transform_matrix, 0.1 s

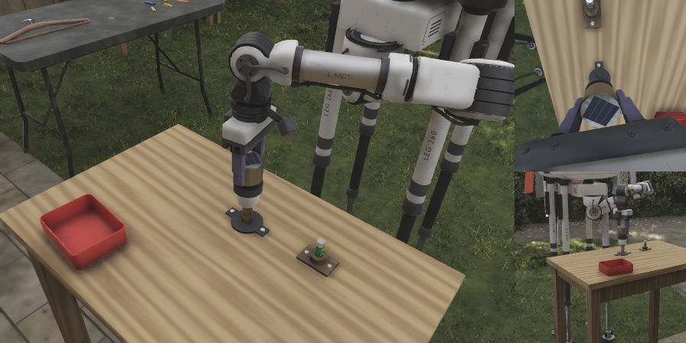R 629 -12 138, 1 0 -100, 97 22 1, 57. Base. Camera 1115 430 637, -60 -52 -61, -67 74 4
matrix: -0.223 0.975 0.007 0.629 0.975 0.223 -0.001 -0.012 -0.002 0.006 -1.000 0.138; gripper: 0.057
base: 0.000 0.000 0.000

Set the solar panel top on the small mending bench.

matrix: -0.222 0.975 0.007 0.629 0.975 0.222 -0.001 -0.012 -0.003 0.007 -1.000 0.155; gripper: 0.047
